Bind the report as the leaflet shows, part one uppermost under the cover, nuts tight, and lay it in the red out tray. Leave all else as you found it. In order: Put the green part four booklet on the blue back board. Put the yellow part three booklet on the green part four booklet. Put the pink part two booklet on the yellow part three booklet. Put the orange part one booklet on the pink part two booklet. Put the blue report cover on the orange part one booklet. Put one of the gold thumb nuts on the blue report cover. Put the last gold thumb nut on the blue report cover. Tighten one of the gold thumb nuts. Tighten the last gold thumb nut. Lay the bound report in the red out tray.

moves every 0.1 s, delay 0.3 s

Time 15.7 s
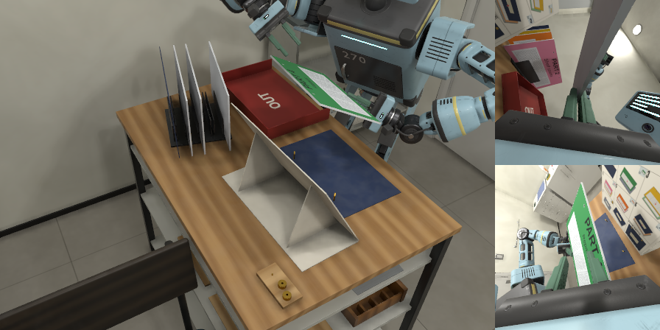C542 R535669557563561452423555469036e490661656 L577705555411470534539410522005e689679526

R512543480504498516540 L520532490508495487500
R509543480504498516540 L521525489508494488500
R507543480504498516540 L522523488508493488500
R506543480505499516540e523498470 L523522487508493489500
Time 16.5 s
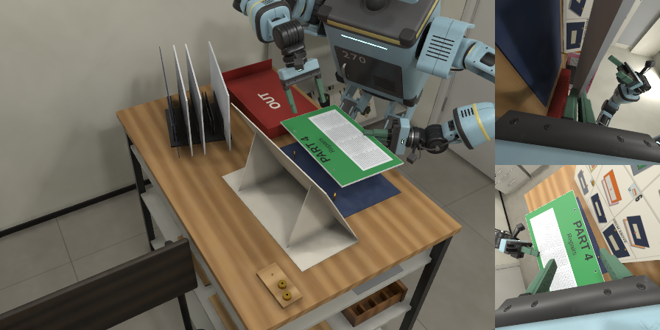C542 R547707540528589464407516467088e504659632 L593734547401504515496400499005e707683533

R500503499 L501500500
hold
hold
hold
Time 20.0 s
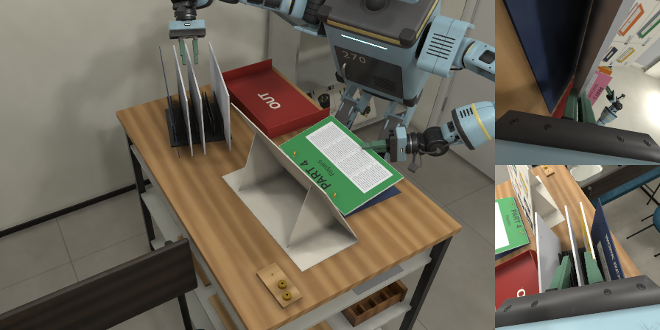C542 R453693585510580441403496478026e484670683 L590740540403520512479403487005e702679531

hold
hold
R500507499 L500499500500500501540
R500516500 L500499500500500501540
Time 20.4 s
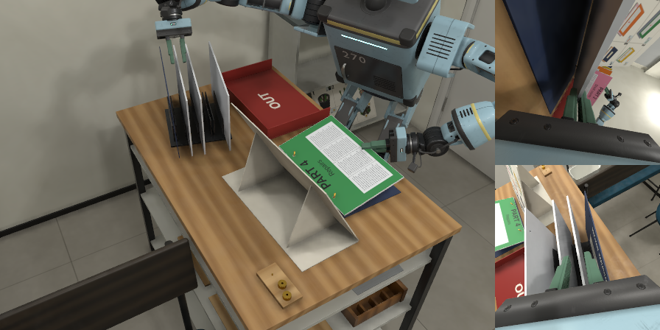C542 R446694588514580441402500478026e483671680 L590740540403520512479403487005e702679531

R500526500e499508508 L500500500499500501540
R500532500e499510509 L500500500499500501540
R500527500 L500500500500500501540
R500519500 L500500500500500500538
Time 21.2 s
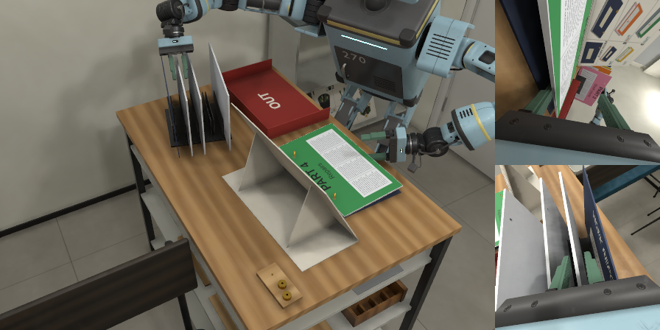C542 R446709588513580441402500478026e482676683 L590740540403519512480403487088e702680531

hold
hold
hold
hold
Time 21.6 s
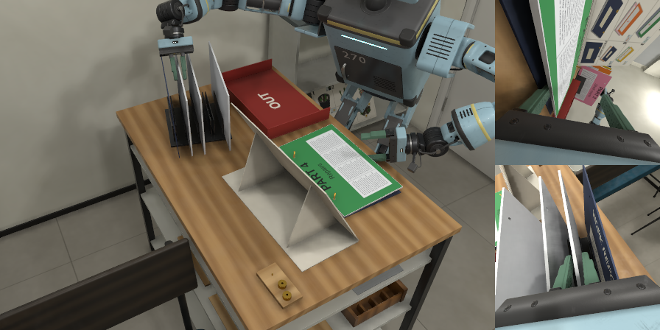C542 R446709588513580441402500478005e482677683 L590740540403519512480403487090e702680531

L502500500
L503500500
L507500499
R500498501 L513499498
R500490501 L524494497
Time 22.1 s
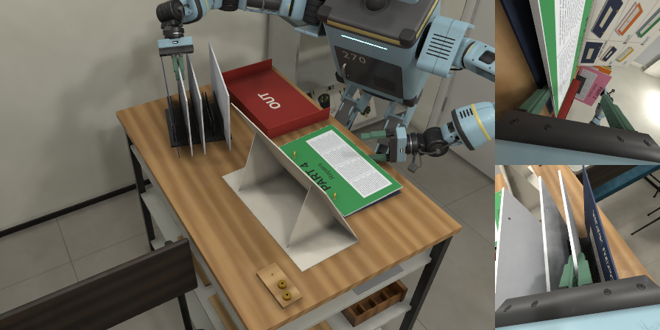C542 R446709588513580441402500478005e482677683 L591740540403519512480403487090e703680531

R500479500 L531488496
R502468500 L523479497500500501500e534498524
R501462500 L512472498500500503500e527502521
R501461499 L501469499499501505460e514498512
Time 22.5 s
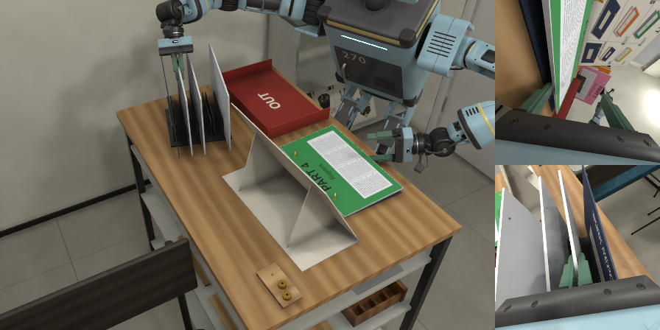C542 R446708588513580442402500478005e482676683 L596739539403519512480403487090e709679535

R504457496499500500500 L488466500498503509460e500498500
R507451492498500501500 L477465502497505514460e486501488
R510450489498500502500 L473465502497505517467e475497481
R512450487498499503500 L471464502496505518500e469495479
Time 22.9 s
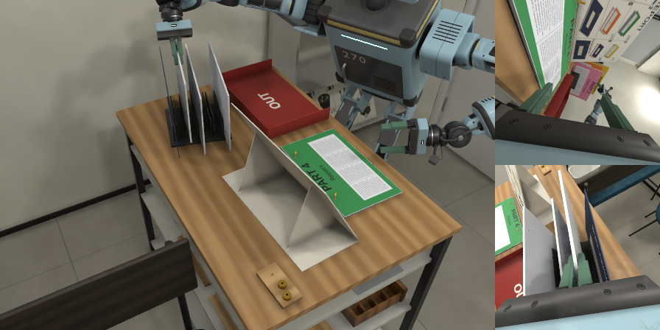C542 R446691588513580442402500478005e484668678 L602726538402513513486402489080e719678543

R513450486498499503500 L470463503496505518500
R513451486498499502500 L472464503496505517500
R515452486498499502500 L474465503495505517500
R520457486498499500500 L478468505494504517500
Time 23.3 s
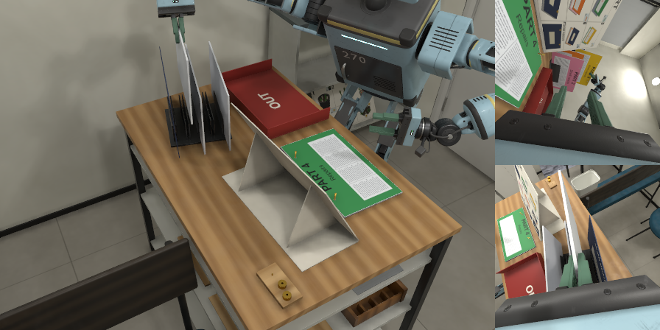C542 R451669583511579440403496477005e488658670 L590710539403489521510401494040e707676534

R530467485497499494500 L486472509492502515500
R540476485496499489500 L494477512489500514500
R547483486495499486500e498498509 L499481514487498513500
R551485485495499484500 L502482515486498512500
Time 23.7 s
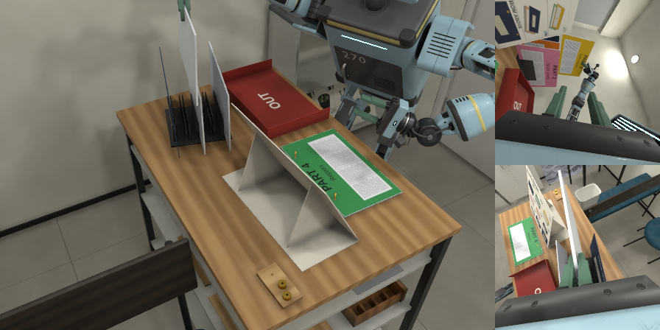C542 R457651578511578439403495476005e494650660 L580697541409469528532405500040e696675529

R552486485496499483500 L503483515486498512500
R552489485497498483500 L502484513487498512500
R551495484499497483500 L501488510490498509500
R551501484502495484500 L501491508493499505500
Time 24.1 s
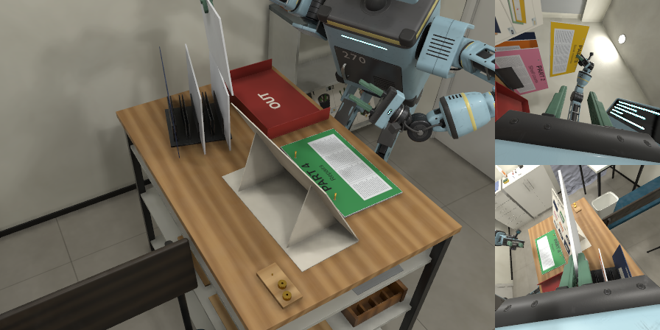C542 R477643571527570434404513475005e495648662 L579688546416458534549415517040e693676528

R551507484505494485500 L501496504497500502500
R552510483507493485500e503504484
R551511483507493484500
R551511483508493484500
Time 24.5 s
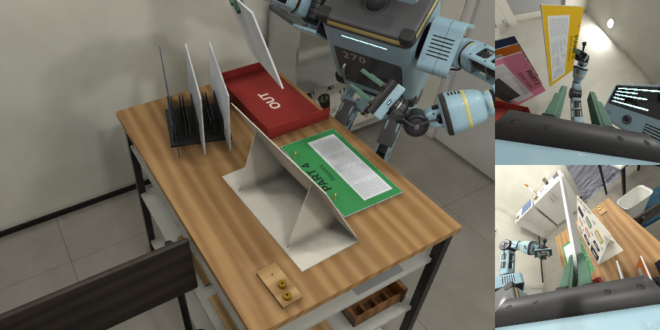C542 R500641564546560435411536471005e494651661 L579682551421453538560426531040e692676528

R548511484507494485500
R546510485507494486500
R535507488505495489500
R523504492503497492500
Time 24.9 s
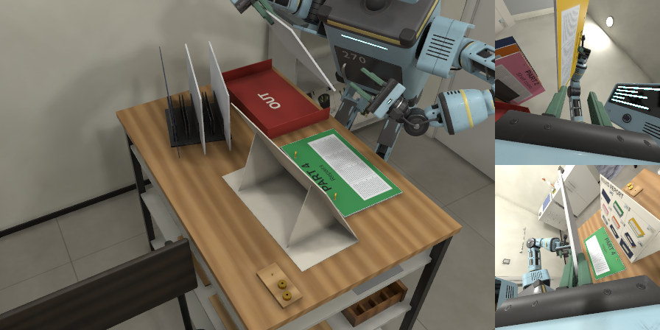C542 R525646555568553449428561468005e495655650 L579682551421452539560427532040e692675528

R510501497
R502500500
hold
hold
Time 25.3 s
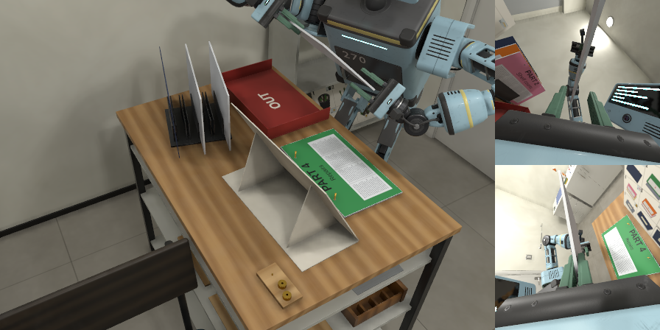C542 R538649551577546456439573468005e497657645 L579682551421452539560427532040e692675528

hold
hold
R500499500500499499500
hold
R500499500500500499500 L500501500
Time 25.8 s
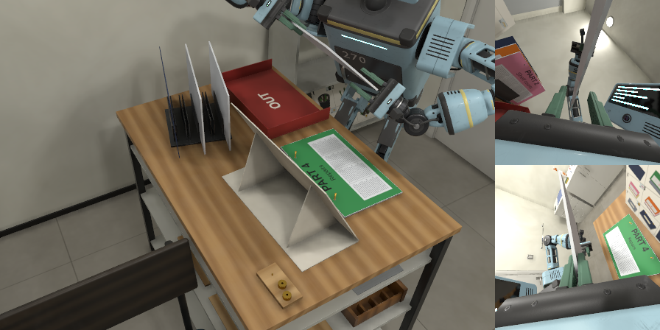C542 R539649551577546456439573468005e497657645 L579682551421452539560427532040e692675528

hold
L500500501
hold
L497497502
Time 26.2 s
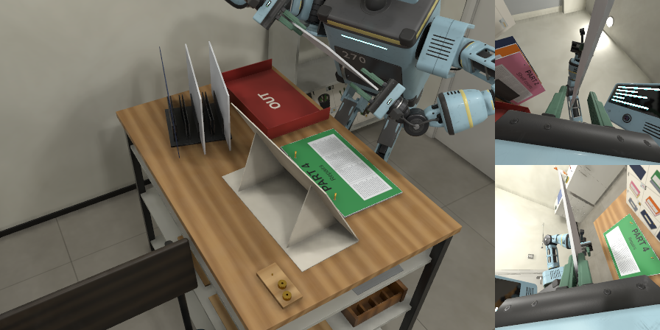C542 R539649551578545457440573468005e497658644 L579682551421452539560427532040e692675528

L491494504
L484490508
L478487511
L479488511
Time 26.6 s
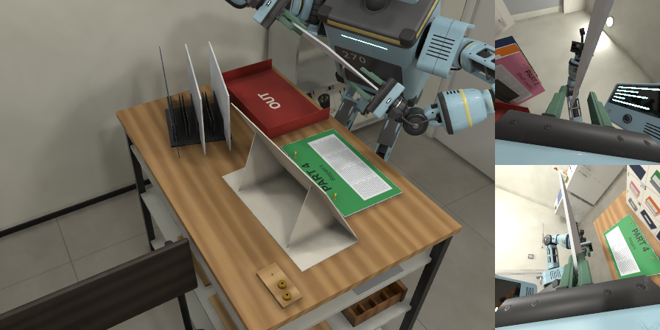C542 R539649551578545457440573468005e497658644 L578682552421452539560427532040e692675527

L485491508
L492495504
hold
hold
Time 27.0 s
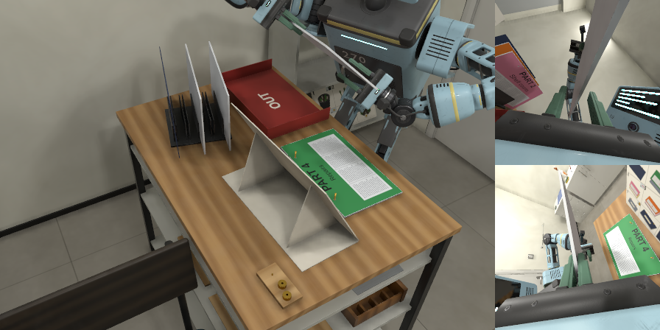C542 R539649551578545457440573468005e497658644 L569676556421452539560426532040e683672526

L500500500500500501460
hold
L500500500500500500500
hold
hold
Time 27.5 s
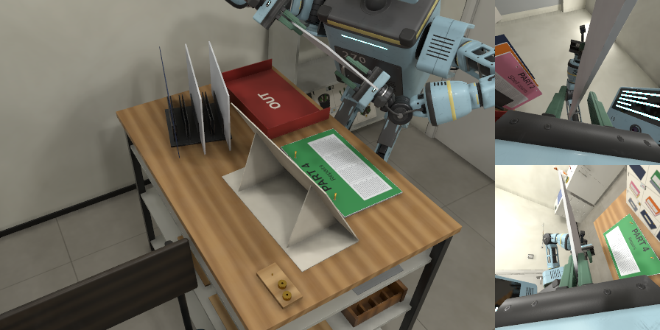C542 R539649551578545457440573468005e497658644 L569676557421452539560427532033e682672525

hold
R501499501501500499531
hold
R500500500
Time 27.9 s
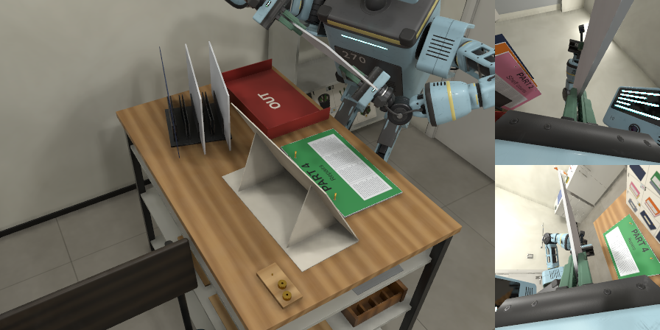C542 R539649551578545457439573467005e497658644 L569676557422451539561427531005e682672525

hold
hold
R496498502 L501499500
R490495506 L503500499
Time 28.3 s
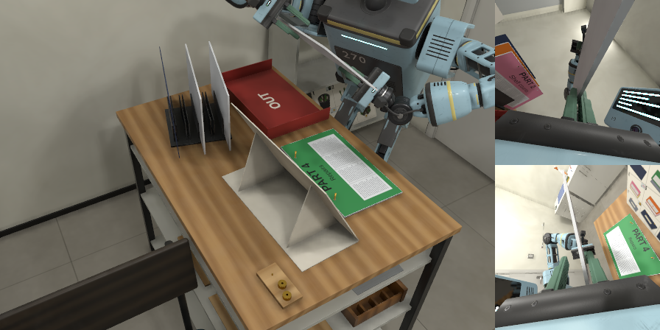C542 R539649551578545457440573468036e497658644 L568676556421453539559426532005e682672526

R483491510 L505502498
R477488513500500501500e500492508 L507504497500500500500
R482499508500500504500 L511513493502499497500
R493515499499499509500 L514523488505497494500
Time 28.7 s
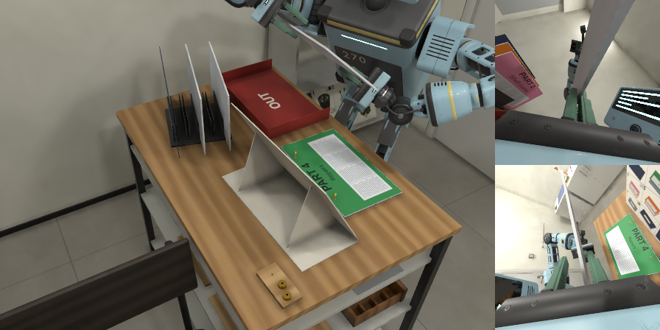C542 R536647552578545457440573468036e496657645 L569677556421453539560426532005e683672526

R503530490499498513500 L517531484507496491500
R510540484500498515500 L519537482508496489500
R513545482500497516500 L520539482509496488500
R513544482499497516500 L519539482509496488500
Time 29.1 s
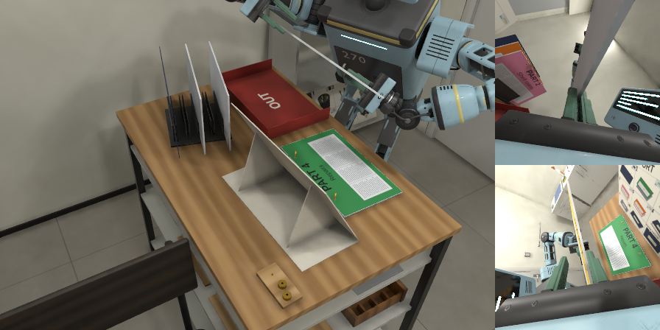C542 R530650554574552457434567467036e497656646 L574684552416457534553420530005e691675527

R513544483499498516500 L519539483509495487500
R512544484499499516540 L520539484508495487500
R513544486500499516540e507499489 L519537491508496488500
R514546488502499516540e510496488 L517536498509496488500
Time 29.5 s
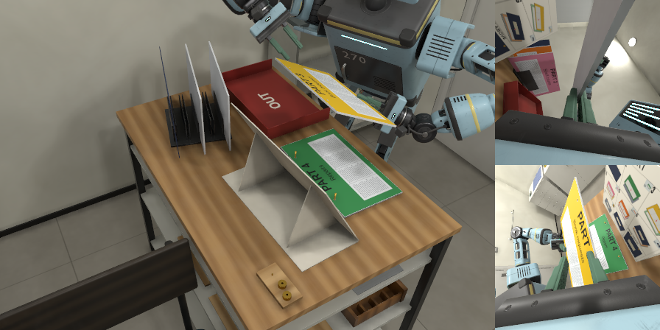C542 R535669546561568460421549463036e499658641 L583702544407471524534408520005e702679531

R514545490503500516540 L516534504509496488500
R513545491504501516540 L516533506508497487500
R513544491504502516500 L515532507508497487500
R513544492504501516500 L515532507508497488500
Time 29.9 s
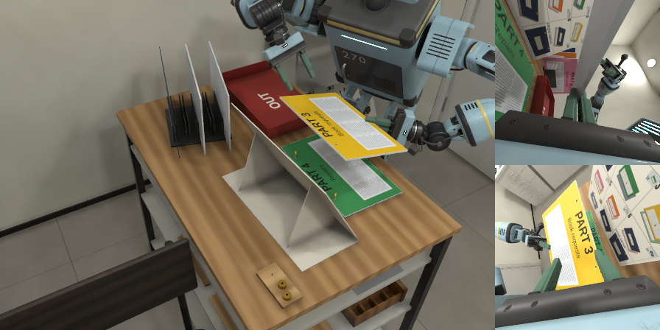C542 R541689540544581462412529462077e503657636 L591719541402489515512401508005e710683535

R512537494503501513500 L513527506507497490500
R508526495502501509500 L509519505505498493500
R504513498501500505500 L505509503
R501505500 L502503501500500500500
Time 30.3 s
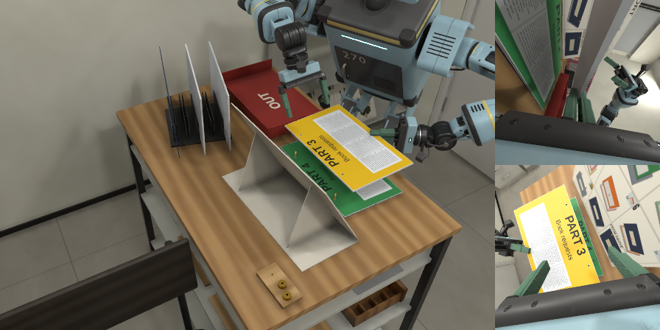C542 R546707537525591466407512464110e508657629 L596732544401507510493400497005e715685538

hold
R500500500
hold
hold
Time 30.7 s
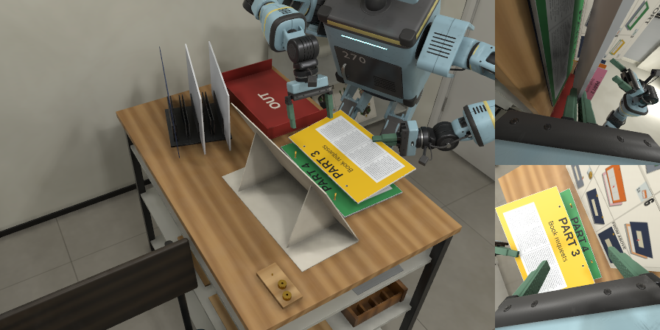C542 R549714536516593468406504465110e512657626 L599737545401514509486401492005e717686540

hold
L500498500
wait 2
R493496506499499500460 L498499497
R484491513497498501460e487492518 L494500495500501502500
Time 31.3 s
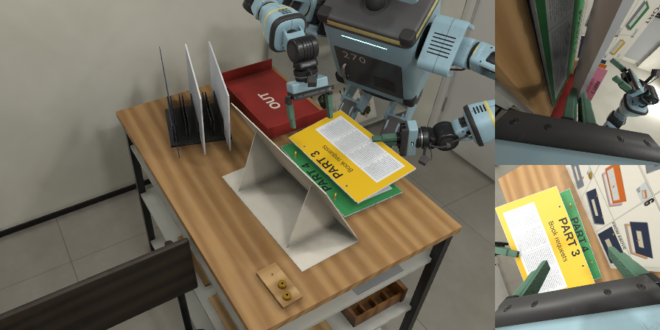C542 R549714536517593468406505465110e512657626 L599737545401514509486401492005e717686540

R472486520495497501460e479491529 L488501492500502503500
R465483527495496500460 L485500490500502503500
R461482529494496500460 L487500491500501502500
R462481529494496500464 L492500494
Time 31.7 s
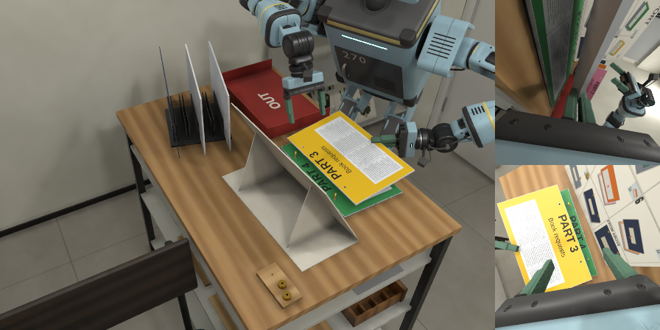C542 R544711539516592465407502463084e509655629 L597737544401512510487401492005e715685538

R462480530494496501500 L496500496
R462482530494496501500e481504543
R460485531496499500500e484505542 L500500500
R459489532500503499500e488505537 L501501500500500501500
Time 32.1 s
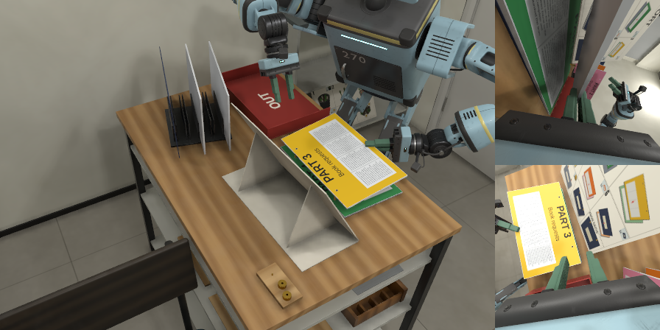C542 R527703552519589458410499457027e496655648 L592738540401511512488401492005e706683533

R459492532502506499500e489510533 L500504500501500500500
R458494532502508500500e490514530 L499506500501500499500
R456496532503509500500e493511529 L499505499501500498500
R456495533503509500500e495509527 L499503499501500498500
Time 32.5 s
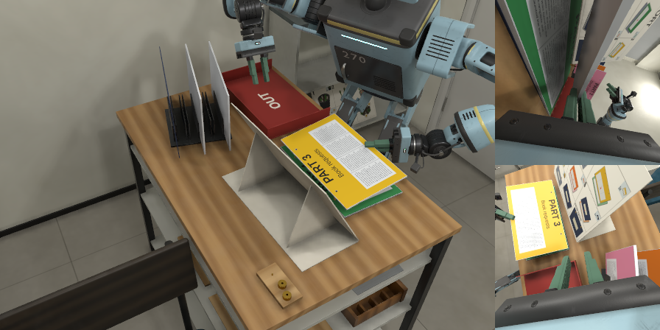C542 R507697568518587454409497460027e488659670 L592739540401512512487401491005e705683532

R457496533503508499500e495513525 L499502499501500498500
R460500530503507499500e496513521
R468503523502506500500 L500501500
R480504516502505500500 L500500500
